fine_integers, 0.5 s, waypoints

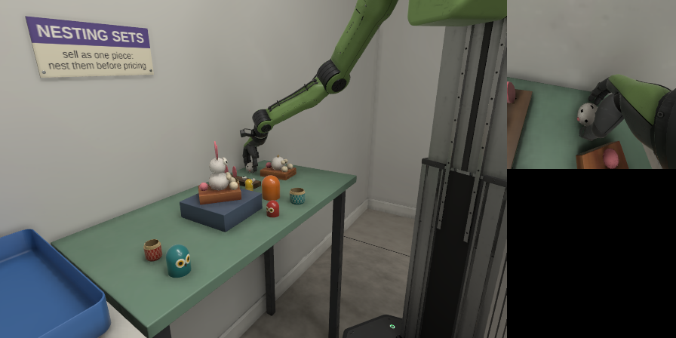R 344 -589 28, 0 0 -100, 3 -100 0, 60, tips 15 10 125, 24 84 125, 6 85 125, -10 40 66. Base. Camera 726 524 376, -32 -90 -29, -94 34 -5
34366,-58873,2816,-31395,-432,46,5957,1490,1014,12461,2376,8448,12532,632,8494,12521,-994,4000,6631,0,0,0

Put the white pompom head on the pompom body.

34385,-58910,2448,-31357,-448,21,5509,1488,1374,12461,2376,8062,12531,632,8107,12565,-993,4002,6647,1,0,2
